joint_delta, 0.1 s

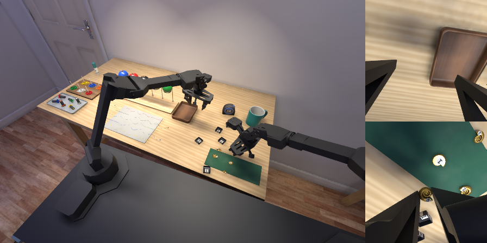R joints 56 27 90 1 48 0, 344 -49 65, 13 22 -97, -82 57 2, 14. L joints 35 29 73 -10 70 28, 506 194 133, 22 4 -98, 16 98 7, 66. Camera -132 29 707, 64 25 -73, 36 -93 0

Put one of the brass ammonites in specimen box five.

R516545427508482483497
